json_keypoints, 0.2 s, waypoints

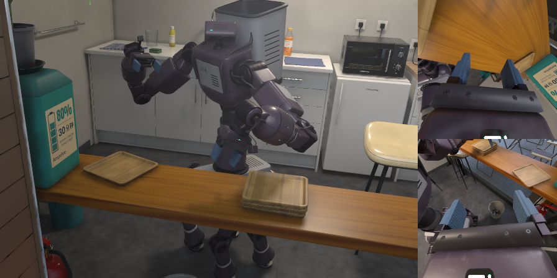R 461 -90 1166, -3 96 -28, 99 7 12, 94. L 510 602 1007, 39 -17 -91, 88 -22 42, 62. Camera 1222 1596 1574, -51 -77 -38, -84 53 4
{"right": {"points": [465.3, -205.1, 1199.7, 404.9, -94.0, 1158.9, 517.9, -86.3, 1172.1]}, "left": {"points": [463.4, 621.7, 1115.5, 546.0, 592.6, 1023.7, 473.4, 610.5, 989.6]}}

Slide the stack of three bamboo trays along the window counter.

{"left": {"points": [433.2, 673.2, 1125.1, 513.9, 653.6, 1027.7, 429.7, 656.3, 998.3]}}
